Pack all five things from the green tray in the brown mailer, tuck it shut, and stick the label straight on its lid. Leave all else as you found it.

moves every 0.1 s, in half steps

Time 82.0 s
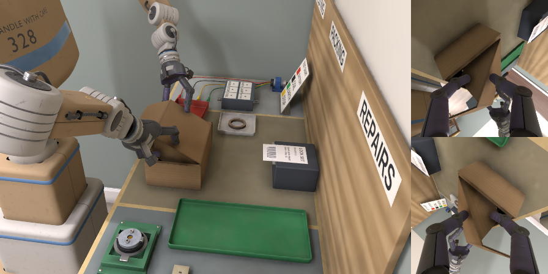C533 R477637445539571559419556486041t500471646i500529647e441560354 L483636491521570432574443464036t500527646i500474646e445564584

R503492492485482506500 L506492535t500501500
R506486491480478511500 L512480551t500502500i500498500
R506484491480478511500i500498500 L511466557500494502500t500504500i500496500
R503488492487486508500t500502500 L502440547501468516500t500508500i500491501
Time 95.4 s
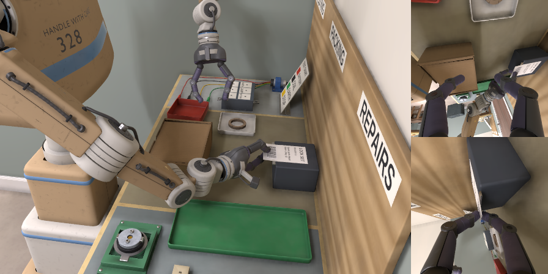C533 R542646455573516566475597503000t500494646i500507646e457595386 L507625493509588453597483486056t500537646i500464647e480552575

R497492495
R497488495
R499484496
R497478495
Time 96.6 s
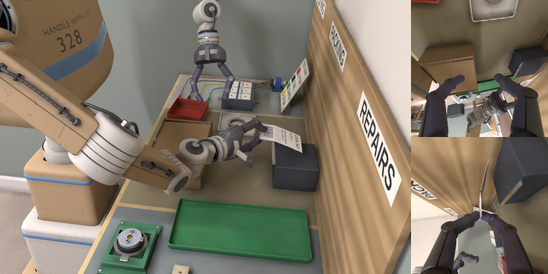C533 R537630455575511565484599502000t500494646i500507646e462586373 L507625493509588453597483486056t500537646i500464647e480552575

R427486510
R417494515500500498500
R404500517e468534487
R393500521e461544492
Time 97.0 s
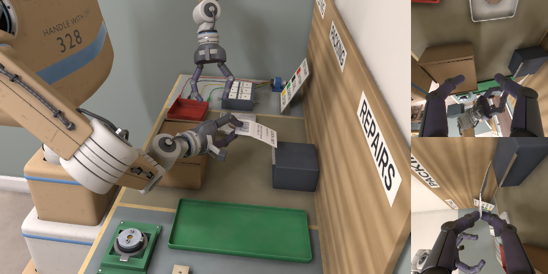C533 R520628458575510565485599501000t500494646i500507646e459589369 L507625493509588453597483486056t500537646i500464647e480552575

R389500522502502498500
R387500524e448556506
R387500524e442556509
R395500523e447550516
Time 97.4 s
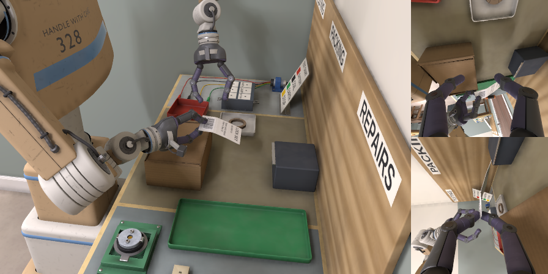C533 R497629463576510564485599502000t500494646i500507646e448599369 L507625493509588453597483486056t500537646i500464647e480552575

R408500519e448544518
R420500515e443542513
R436502510500502500500e448532508
R448502508e452526506
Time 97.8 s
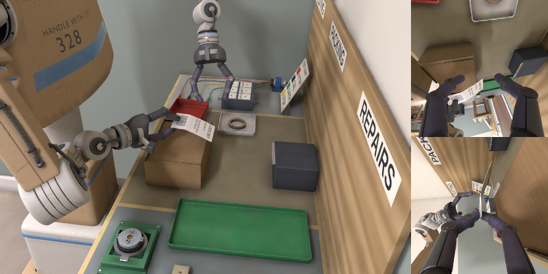C533 R481629466576510564485599502000t500494646i500507646e437608371 L507625493509588453597483486056t500537646i500464647e480552574

R459502505e461518504
R467502503e468514499
R480502501
hold
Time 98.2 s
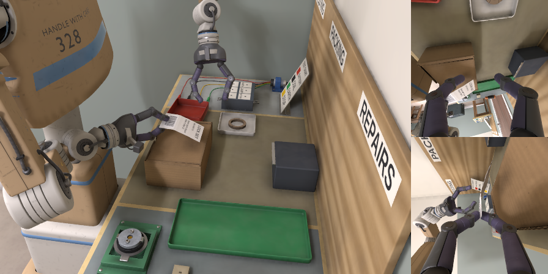C533 R474630467576510564485599502000t500494646i500507646e430611372 L507625493509588453597483486056t500537646i500464647e480552574

hold
hold
hold
hold
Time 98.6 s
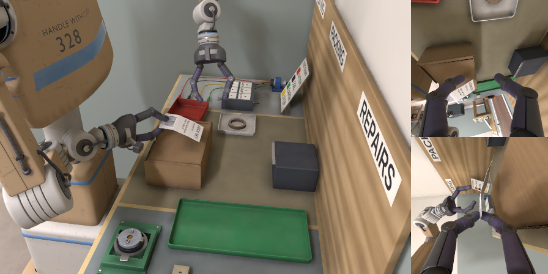C533 R474630467576510564486599502000t500494646i500507646e430611372 L507625493509588453597483486056t500537646i500464647e480552574

hold
R500498500
hold
R498498498
hold
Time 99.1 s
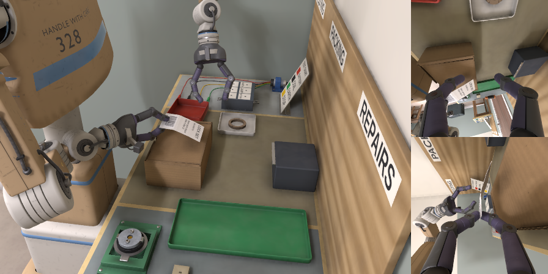C533 R474630467576510564486599502000t500494646i500507646e430611372 L507625493509588453597483486056t500537646i500464647e480552574

R496500497 L495496493
R496506499501500506500 L491500466
R496512499502500512500 L488502437
R498514498504500515500 L486508425
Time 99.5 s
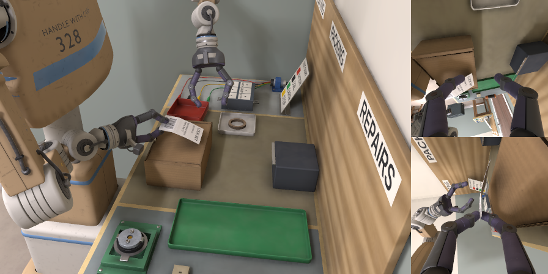C533 R474632467576514564480598503000t500494646i500507646e430611372 L506626485508588453597483486056t500537646i500464647e483553570

R498514498504500515500 L486512427
R496514499501500516500 L486514439
R496514499501500516500 L487518445
R496508499 L490524452
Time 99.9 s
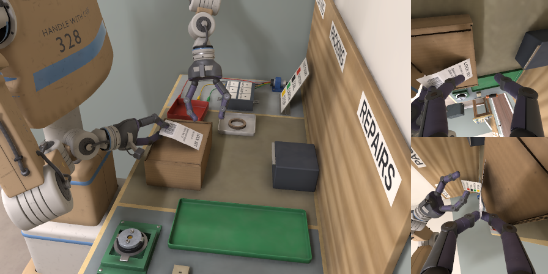C533 R474636467574521564469595504000t500494646i500507646e430611371 L504630472508588453597483486056t500537646i500464647e489557558

L491530454
L492532464
L494532473
L496528487
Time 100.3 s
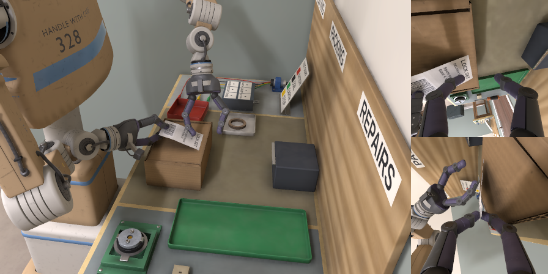C533 R474636467574521564469595504000t500494646i500507646e430611371 L503637465508588453597483486056t500537646i500464647e491562551

L497524495
L498518500
L498514500
hold
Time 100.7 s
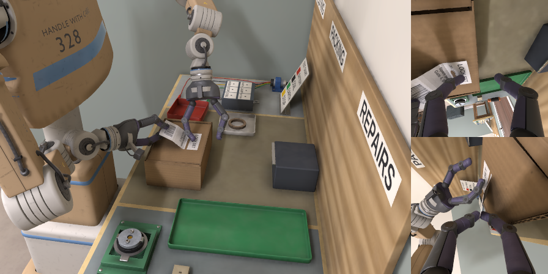C533 R474636467574521564469595504000t500494646i500507646e430611371 L502640465508588453598483486056t500537646i500464646e491565550

hold
hold
Rt500504498i500495498 L500506500
Rt500501500i500499500 L500508500
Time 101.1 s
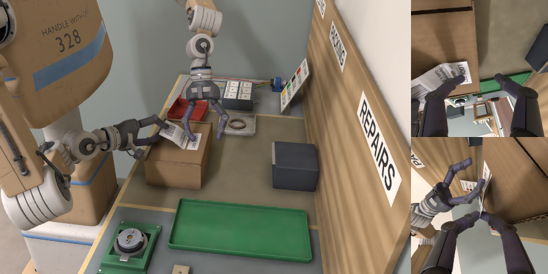C533 R474636467574521564469595504000t500494646i500507646e431611371 L502641465508588453598484486056t500537646i500464646e491565550

Rt500498500i500502500
Rt500496500i500504500
R496498499t500491500i500508500
R494498501i500509500
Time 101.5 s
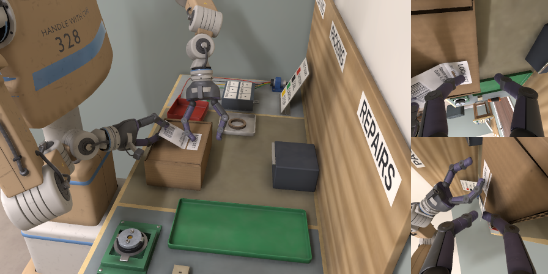C533 R473636467574521564469595504009t500488646i500513646e430611371 L502641465507588453598484485055t500537646i500465646e491565550

R490498500i500508500 Li500499502
R490498500i500506500
R488500502
R488500502 Li500499502
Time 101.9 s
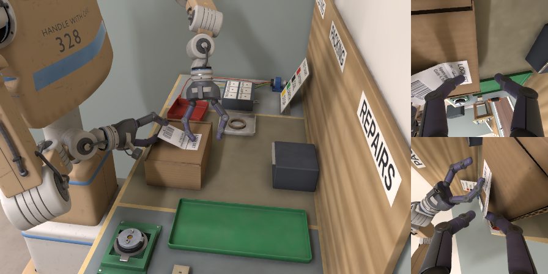C533 R473636467574521564469595505016t500485646i500517647e430611371 L502641465507588453598484485056t500537646i500464646e491565550

R488500502i500503500
R488500502
R488500502
R488500502i500502500 Li500499502
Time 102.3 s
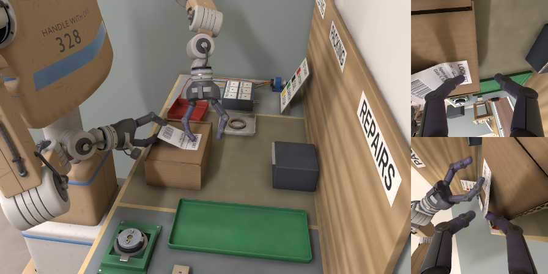C533 R472636467574521564470595504017t500484646i500517647e429611371 L502641465507588453598484485056t500537646i500464646e491565550

Li500499503
Ri500501500
R490500500i500500499
hold
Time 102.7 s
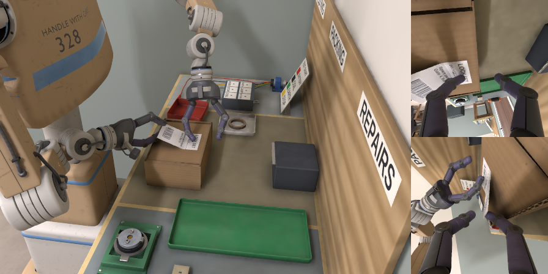C533 R471636467574521564470595504017t500484646i500518647e429611371 L502640465507588453598484485056t500537646i500464647e491565550

R492500501 L500510500501498496500i500498502
Ri500499499
R492498501
R492498501i500499499
hold
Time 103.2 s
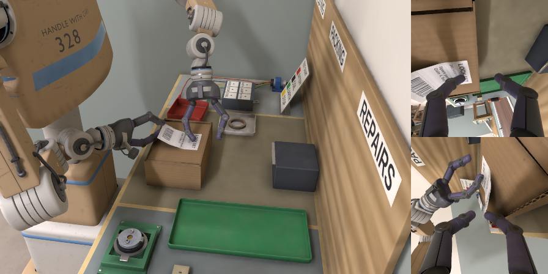C533 R470636468574521564469595504016t500484646i500516646e428612371 L502640465507588453598484486055t500537646i500465647e491565550

Ri500498500
R498498500 Li500497501
hold
hold
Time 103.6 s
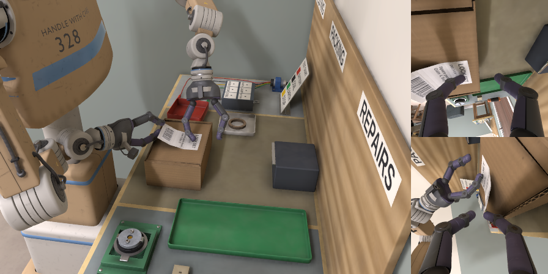C533 R470636468574521564469595504014t500484646i500515646e428612372 L502640465507588453598484486055t500537646i500465646e491565550

Li500497501
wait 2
R486498500 L498496502i500496502
R475498502 L492484501
R474496500 L469480503e501488508
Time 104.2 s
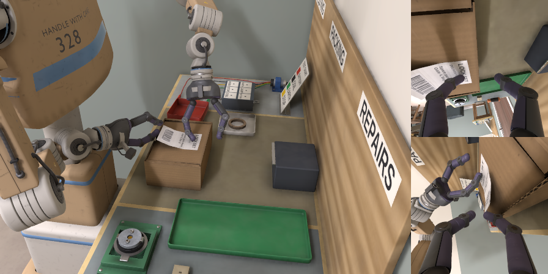C533 R468636468574521564469595504014t500484646i500515646e426612372 L502640465508588453598484486058t500537646i500462648e491564550

R474494496t500494500i500506501 L450482506i500500499e500488510
R477494480t500482500i500518501 L452498506i500502499e496504510
R478492464t500473500i500527500 L469514505i500503499
R476488447e475488445 L486522502
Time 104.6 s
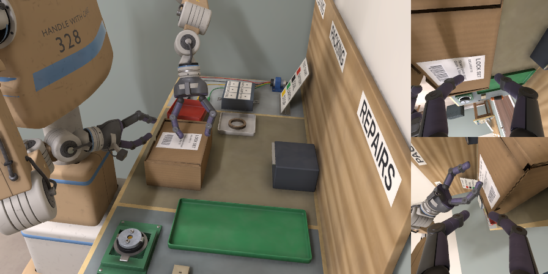C533 R463635464574521564469595504046t500468647i500530647e424612369 L494639466509588453598483486057t500537646i500463647e490565552

R476486439 L494520501
R478486438502498500500 L498512500
R482488438 L500508500
R488488437502498498500 L502496500
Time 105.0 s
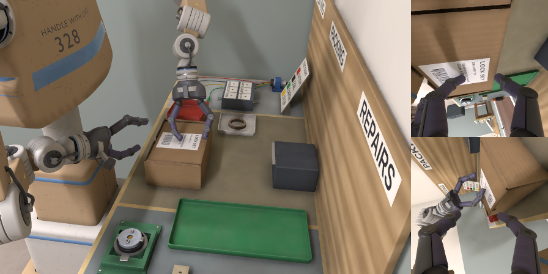C533 R459633452573521565469595504070t500456646i500542646e419608356 L493641466508588453598484486054t500537646i500466645e490566552

R492490436502496498500 L496484501i500497502
R494490436502494498500e489450429 L471480503
R495488432502492498500e488442425 L448484508
R497488431502492498500e488434427 L450500508i500501499
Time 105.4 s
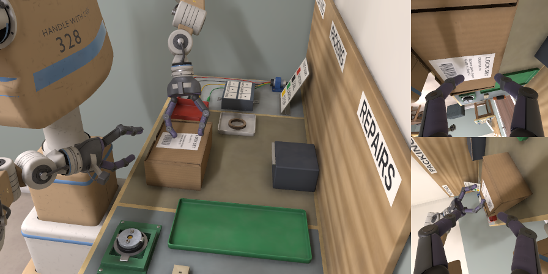C533 R458631438571520568469595504070t500456646i500543646e417598341 L488638467509588453598483486057t500537646i500463647e490565553

R503490430504490499500e483428430 L467512505
R508490426504488499500 L486518502
R507492430504488501500 L494520501
R506492454
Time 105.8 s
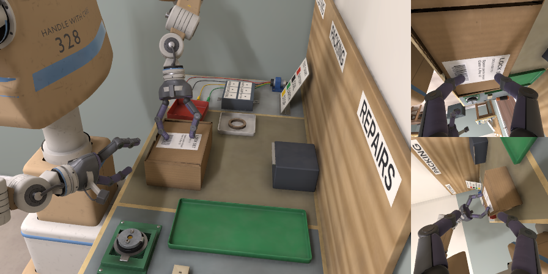C533 R459629423565518574469595504070t500456646i500543646e414583328 L484641467509588453598483486055t500537646i500465645e489568553

L499506504
L502490502i500498502
L502476502
L500476502
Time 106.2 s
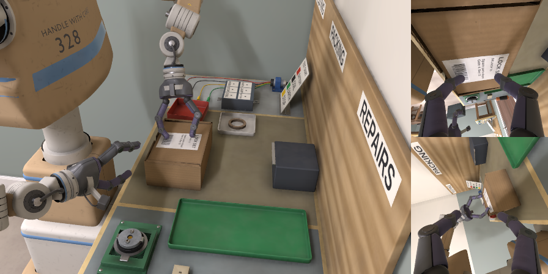C533 R460629421564518574469595505070t500456646i500543646e413581327 L484640468508588453598483486056t500537646i500464646e489567553

L498486502
hold
Li500501500
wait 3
R499498504
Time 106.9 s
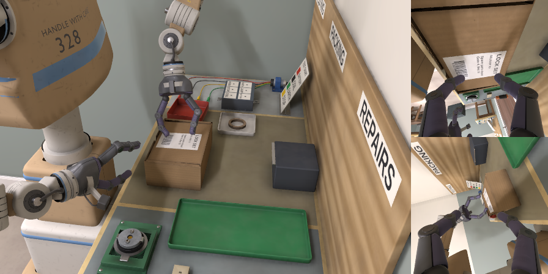C533 R460629421565518574469595505070t500456646i500543646e413581327 L484638468509588453598483486056t500537646i500464647e489566553

L499498504
hold
hold
hold
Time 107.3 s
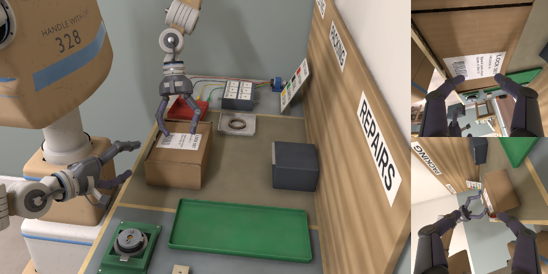C533 R460629421565518574469595505070t500456646i500543646e413581327 L484638468509588453598483486056t500537646i500464647e489566553

L500474512t500507500i500493500
L502452525
L506442535
L509446542
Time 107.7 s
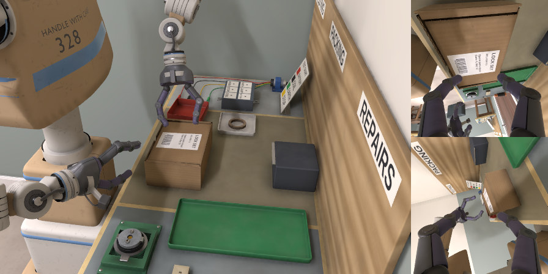C533 R460629421565518574469595505070t500456646i500543646e413581327 L485631472509588453598483486068t500543646i500458647e489560557

L514448549
L518450554
L522452562
L526452573
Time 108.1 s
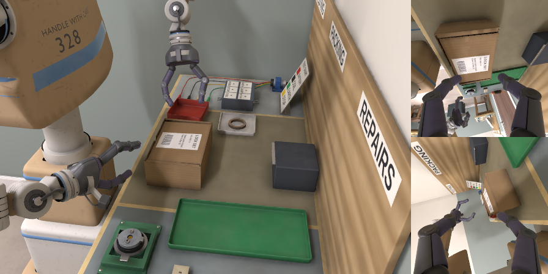C533 R460629421565518574469595505070t500456646i500543646e413581327 L489621483509588453597483486069t500543646i500457647e484552569

L531456580e448462570
L534456589
L539458596
L537462593
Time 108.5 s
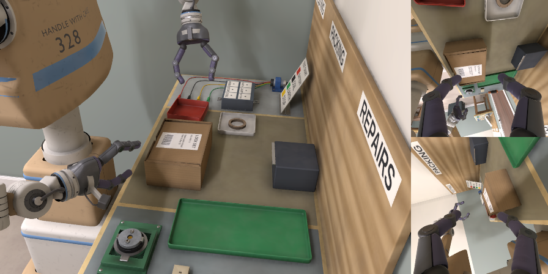C533 R460629421565518574469595505070t500456646i500543646e413581327 L496612501509588453598483486069t500543646i500457647e471545584

L524476561
L510490524
hold
hold
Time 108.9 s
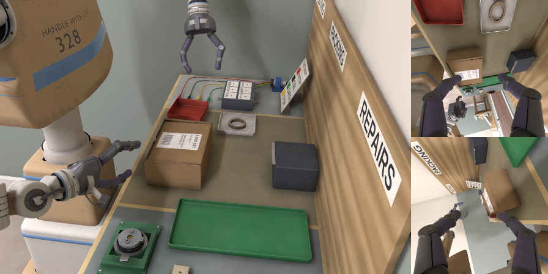C533 R460629421565518574469595505070t500456646i500543646e413581327 L500609509509588453598483486069t500543646i500457647e466544588

hold
hold
L496498499
hold
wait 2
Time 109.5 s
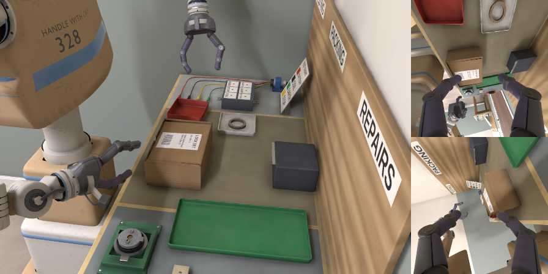C533 R460629421565518574469595505070t500456646i500543646e413581327 L500609509509588453598483486069t500543646i500457647e467544588

L505524456
L514548417
L517558399
L516556405
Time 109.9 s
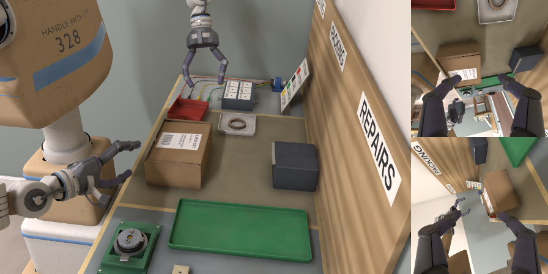C533 R460629421565518574469595504070t500456646i500543646e413581327 L502617496508588453598483486069t500543646i500457647e477548578

L512552415e554530428
L508550426
L506546436
L505542444
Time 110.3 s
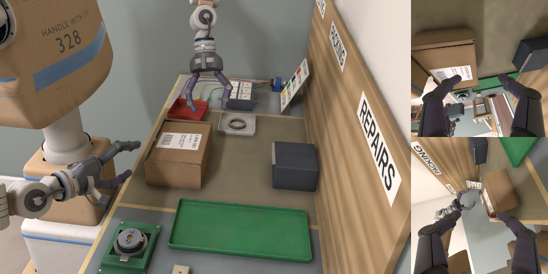C533 R460629421565518574469595505070t500456646i500543646e413581327 L505628480508588453598483486070t500543646i500457647e487555564

L504538452
L503534460
L501530470
L500526478
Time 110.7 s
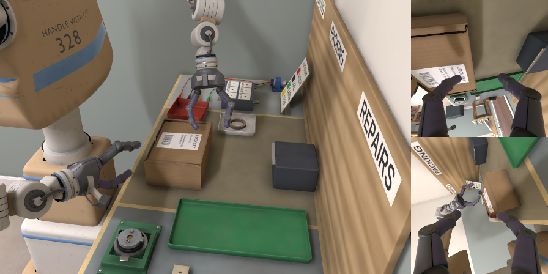C533 R460629421565518574469595505070t500456646i500543646e413581327 L506636471508588453598483486070t500543646i500457647e490560555

L500522490
L498516498
L498514502
L498514502
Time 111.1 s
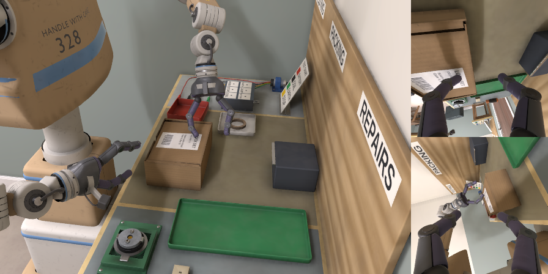C533 R460629421565518574469595505070t500456646i500543646e413581327 L506640469509588453598483486070t500543646i500457646e490563554

L500510502
hold
hold
hold
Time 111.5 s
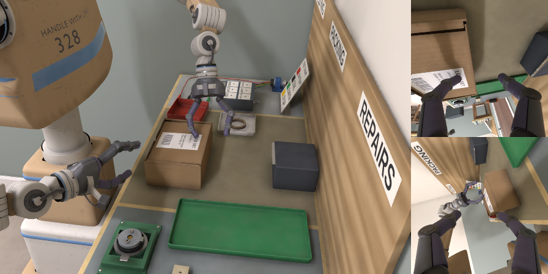C533 R460629421565518574469595505070t500456646i500543646e413581327 L506640469508588453598484486069t500543646i500457646e490563554

hold
L500494502i500499502
L499478506
L497456516
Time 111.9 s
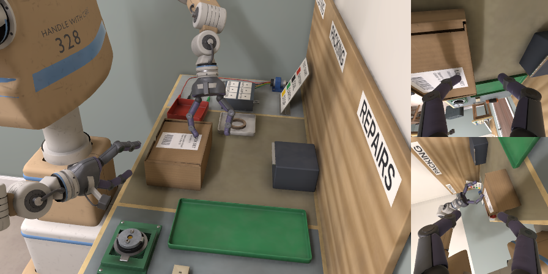C533 R460629421565518574469595505070t500456646i500543646e413581327 L506639469508588453598484486071t500543646i500456647e490563554

L495442530i500501500
L492434547
L490434559i500501499
L491436569
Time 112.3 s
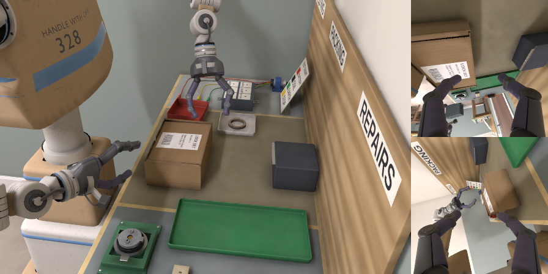C533 R460629421565518574469595505070t500456646i500543646e413581327 L505627478509588453597482486070t500543646i500457647e487555563

L490440575e465456565
L489444581e456456568
L487446589
L486448599
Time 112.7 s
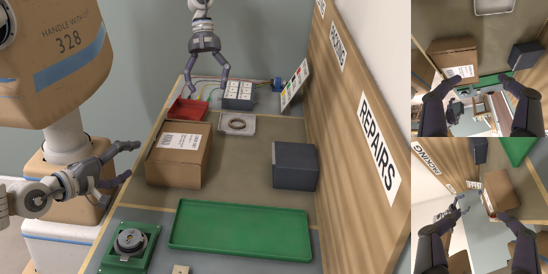C533 R460629421564518574469595505070t500456646i500543646e413581327 L503615494510588453597482487069t500543646i500457646e478547577

L483452601
L489470567
L495486528
hold
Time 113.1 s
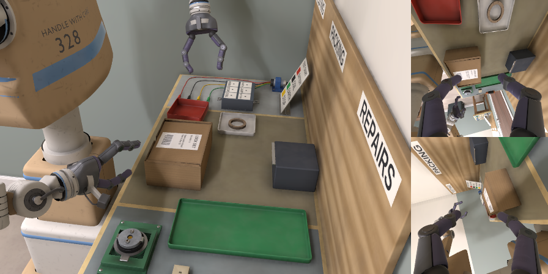C533 R460629422565518574469595504070t500456646i500543646e413581327 L501609509509588453597482486069t500543646i500457646e467544587

hold
hold
hold
hold
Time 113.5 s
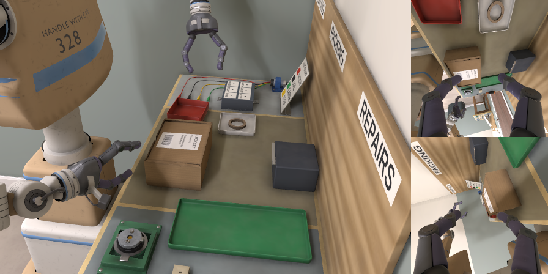C533 R460629421565518574469595505070t500456646i500543646e413581327 L501609508509588453598483486069t500543646i500457646e467544587

hold
hold
hold
hold
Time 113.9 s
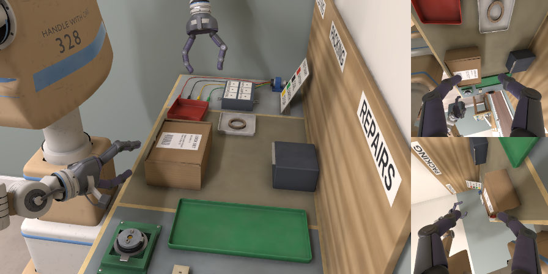C533 R460629421565518574469595505070t500456646i500543646e413581327 L501609508509588453598483486069t500543646i500457646e467544587

hold
hold
hold
hold
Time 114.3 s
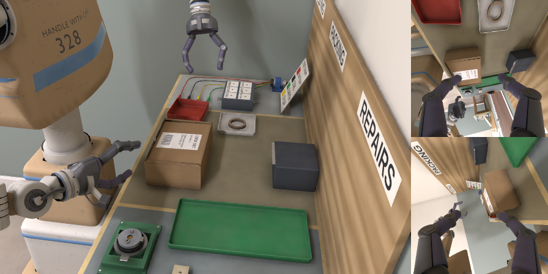C533 R460629421565518574469595505070t500456646i500543646e413581327 L501609508509588453598483486069t500543646i500457646e467544587

done
